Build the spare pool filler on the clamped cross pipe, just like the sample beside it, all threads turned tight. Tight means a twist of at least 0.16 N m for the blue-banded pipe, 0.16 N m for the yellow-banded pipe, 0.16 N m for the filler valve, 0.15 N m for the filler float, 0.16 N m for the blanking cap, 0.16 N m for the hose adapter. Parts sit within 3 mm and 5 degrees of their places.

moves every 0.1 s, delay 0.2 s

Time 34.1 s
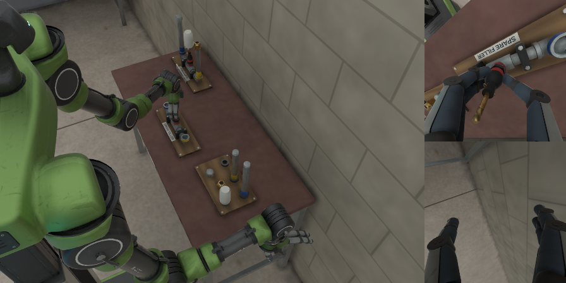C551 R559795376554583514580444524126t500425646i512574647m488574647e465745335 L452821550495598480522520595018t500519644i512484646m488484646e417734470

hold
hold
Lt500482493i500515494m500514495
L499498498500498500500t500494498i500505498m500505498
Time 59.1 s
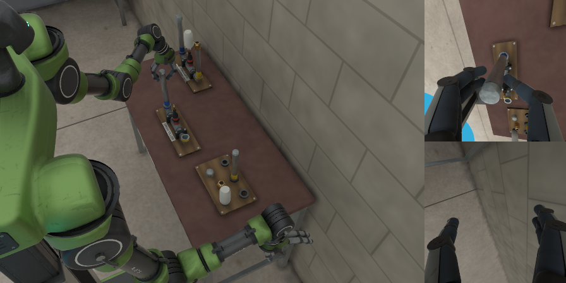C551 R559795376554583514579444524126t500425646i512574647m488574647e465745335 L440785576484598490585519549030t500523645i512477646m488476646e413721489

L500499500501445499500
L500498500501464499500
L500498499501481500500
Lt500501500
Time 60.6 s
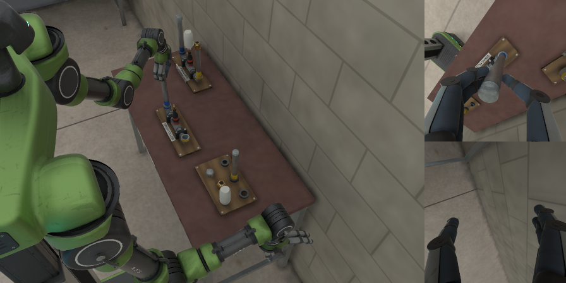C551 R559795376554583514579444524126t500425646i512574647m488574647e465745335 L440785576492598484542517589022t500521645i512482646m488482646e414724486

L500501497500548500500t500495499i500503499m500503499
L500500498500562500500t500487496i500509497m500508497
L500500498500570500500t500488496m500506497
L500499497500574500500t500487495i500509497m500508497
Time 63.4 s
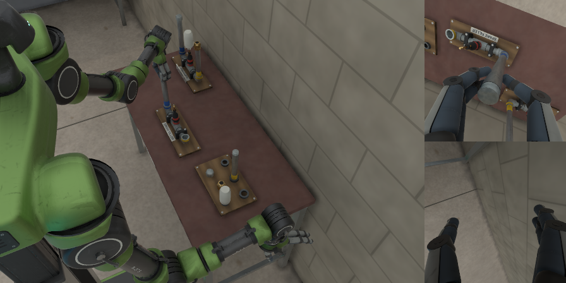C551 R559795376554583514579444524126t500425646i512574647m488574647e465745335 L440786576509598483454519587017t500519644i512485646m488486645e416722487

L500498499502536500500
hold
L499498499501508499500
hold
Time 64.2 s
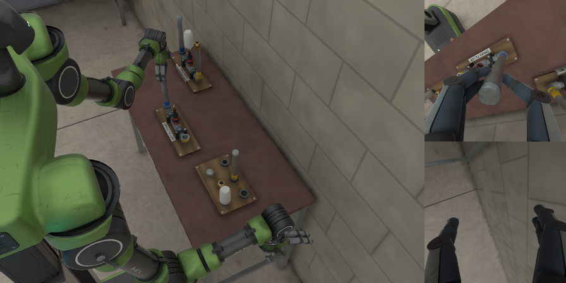C551 R559795376554583514580444524126t500425646i512574647m488574647e465745335 L440786576498598483513517598017t500519644i512485646m488486645e414724485

hold
Lt500489496i500509497m500508497
L498498499500498500500t500501500i500501500m500501500
L498498499500486500500t500502500i500499500m500499500
L498498498500471500500t500503500i500498500m500497500
L498498498500452500500i500497500
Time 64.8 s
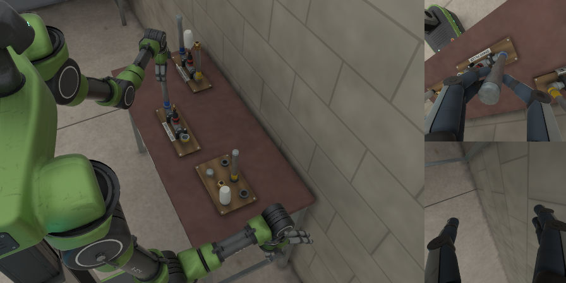C551 R559795376554583514579444524126t500425646i512574647m488574647e465745335 L440786576498598482512518598019t500521644i512484646m488485646e415724486

L498499498500438500500
L498499498501429500500
L498498498501426500500
L498498498501424500500
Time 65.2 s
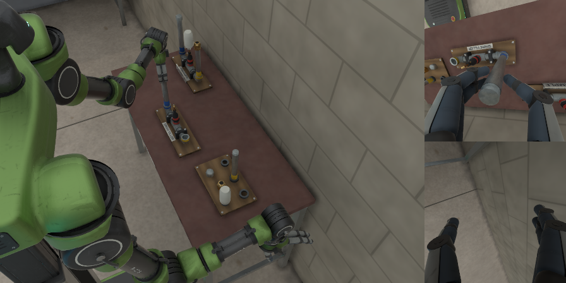C551 R559795376554583514579444524126t500425646i512574647m488574647e465745335 L440786576507598483462519590024t500523644i512481646m488482646e416722487

L498498498500424500500
L499499498500424501500
L499498498500424501500
L499498497500424501500t500498500
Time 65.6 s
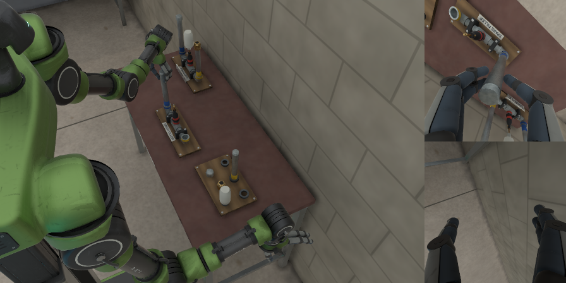C551 R559795376554583514579444524126t500425646i512574647m488574647e465745335 L440785576518598494407519532024t500523644i512481646m488482646e419716492

L499498497500424501500
L499498496499424500500
L500498496499424500500t500497500
L500498496499424500500
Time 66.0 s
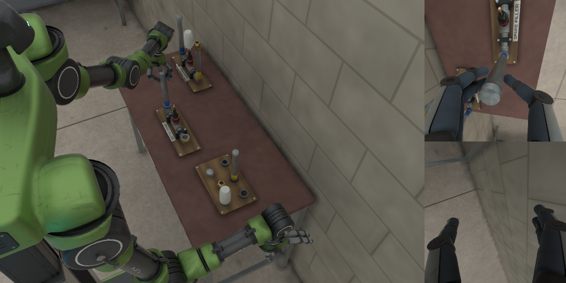C551 R559795376554583514579444524126t500425646i512574647m488574647e465745335 L440786576516598510414519452024t500523644i512481646m488482646e420707499

L500498496499425500500t500497499
L500497496500424500500
L500497497500424499500t500497499
L501498497500424499500t500497499
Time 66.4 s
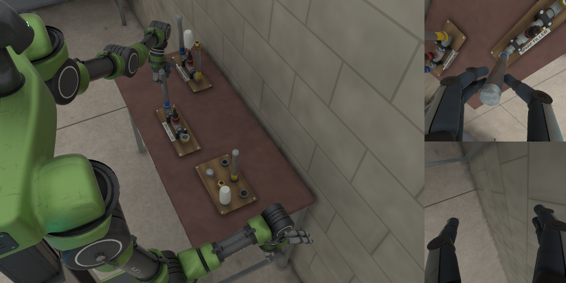C551 R559795376554583514579444524126t500425646i512574647m488574647e465745335 L440786576504598518478519404024t500522645i512481646m488482646e418703502

L501499498500424499500t500497499
L500499498499424499500t500496499
L500498499499424499500t500497499
L500498499500424499500
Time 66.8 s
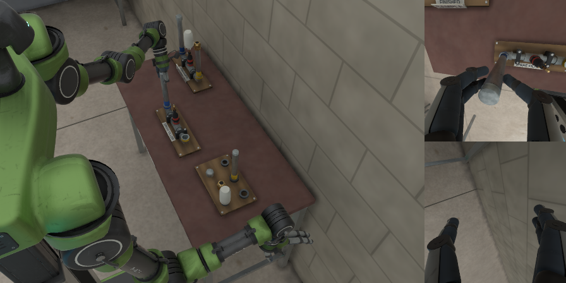C551 R559795376554583514580444524126t500425646i512574647m488574647e465745335 L440785576489598516557519420023t500521644i512481646m488482646e415710498

L500499499500424499500
L499499499500424499500
L499499499501424499500
L499499499501424499500
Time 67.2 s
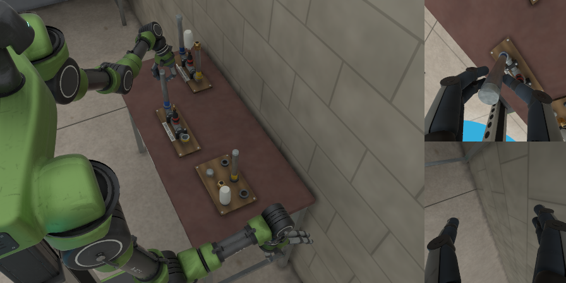C551 R559795376554583514580444524126t500425646i512574647m488574647e465745335 L440785576481598500598519500022t500521644i512481646m488482646e413718492

L499499499501426499500
L499499500501434499500
L499499500501445499500
L499499499501464500500
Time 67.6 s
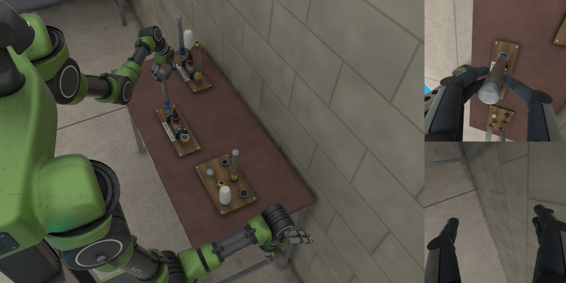C551 R559795376554583514580444524126t500425646i512574647m488574647e465745335 L440785576486598488573518566022t500521644i512481646m488482646e413723487

hold
L500499498
L500499498500498500500t500499500
hold
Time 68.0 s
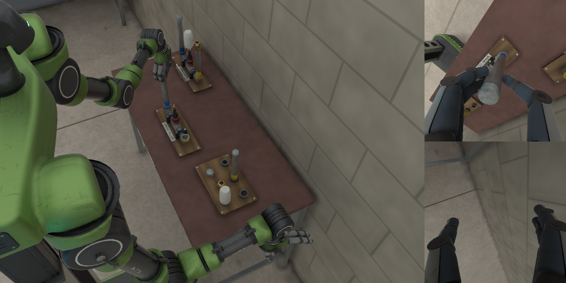C551 R559795376554583514579444524126t500425646i512574647m488574647e465745335 L440785576492598484542517589022t500520644i512481646m488482646e413724486

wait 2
Lt500504502i500504501m500503501
hold
Li500504500m500504500
Li500506500m500499500
Lt500494498i500505498m500504498
L500499499500502500500t500485495i500512496m500511496
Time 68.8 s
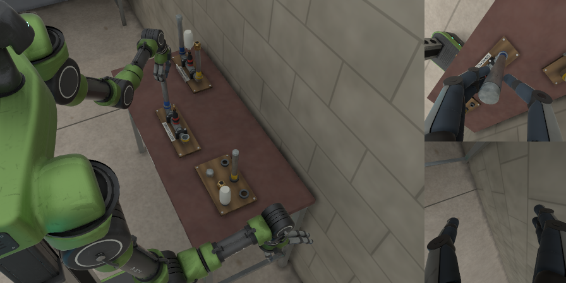C551 R559795376554583514579444524126t500425646i512574647m488574647e465745335 L440785576493598484541518589023t500524646i512484647m488483647e414724486

L500499499500514500500t500477490i500518492m500518493
L500499498500529500500
L500498497500548500500t500486494i500514494m500512495
L500498497500562500500t500486495
L501498497500571500500t500485494m500513495
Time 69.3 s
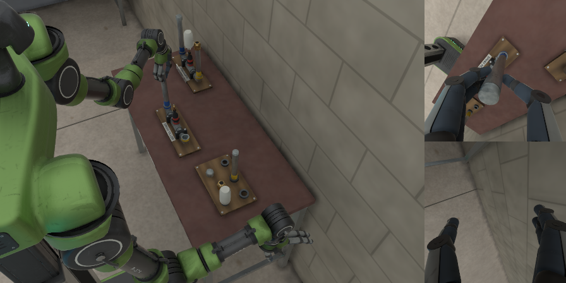C551 R559795376554583514579444524126t500425646i512574647m488574647e465745335 L440786576489598485557518580017t500519644i512485647m488485646e413723486

L501498497500575499500t500482493i500516493m500515494
L500498497500576499500t500479491i500517492m500516493
L500498497500576499500t500482493i500516493m500515494
L500498496500576499500t500480491i500517492m500516493
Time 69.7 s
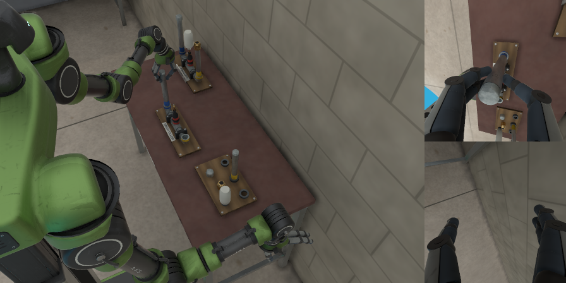C551 R559795376554583514579444524126t500425646i512574647m488574647e465745335 L440786576481598498598519508017t500520644i512486646m488486646e413719491

L499498496500576499500t500479491i500518492m500517493
L499498497499576500500
L498498497499576500500
L498498497499576500500
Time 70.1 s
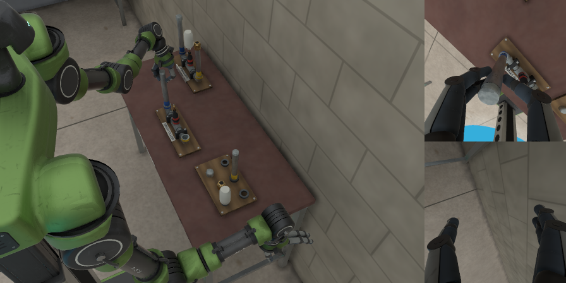C551 R559795376554583514579444524126t500425646i512574647m488574647e465745335 L440786576485598512578519440017t500520644i512486646m488486646e414712497

L498498497500576500500
L498498497500576500500
L498498498500576500500
L498498498500576501500
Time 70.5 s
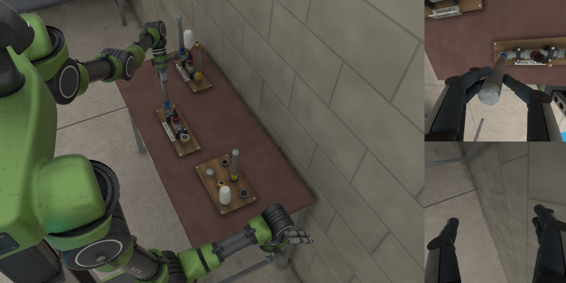C551 R559795376554583514579444524126t500425646i512574647m488574647e465745335 L440786576499598518508518402017t500520644i512486646m488486646e418704502

L498498499500576501500
L498498499501576501500
L498498500501576501500
L498498500501576501500
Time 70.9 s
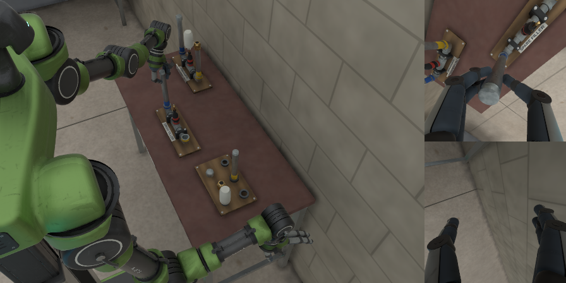C551 R559795376554583514579444524126t500425646i512574647m488574647e465745335 L440786576513598513432518429017t500520644i512486646m488486646e420705500

L499498500501576501500
L499498500501577501500
L499498500501577500500
L500498500501577500500
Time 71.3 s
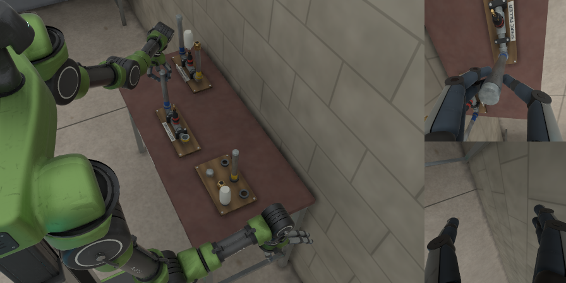C551 R559795376554583514579444524126t500425646i512574647m488574647e465745335 L440786576519598499402519503017t500520644i512486646m488486646e420714494

L500498500501576500500
L500498499501576500500
L501498499501574500500
L501498499502566500500
